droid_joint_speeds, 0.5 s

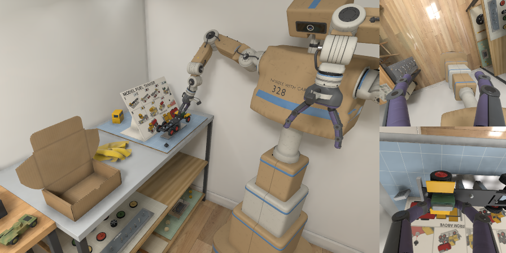R joints 28 108 -71 118 -43 -24 81, 173 -630 102, 11 -33 -94, 94 35 -1, 39, tips 0 -28 146, 0 28 146. L joints 135 20 -108 99 -84 41 -106, 364 188 378, 0 0 -100, 0 -100 0, 126, tips 0 75 146, 0 -74 147. Torso joints 609. Base. Camera 1023 381 690, -60 -66 -46, -75 66 3

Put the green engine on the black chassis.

[0.00, 0.00, 0.00, 0.00, 0.00, 0.00, 0.00, 0.58, 0.000, -0.042, 0.008, 0.000, 0.054, 0.012, 0.00, 0.00, 0.00, 0.00, 0.00, 0.00, 0.00, 0.00, 0.000, 0.000, 0.000, 0.000, 0.000, 0.000, 0.000, 0.000, 0.000, 0.000]
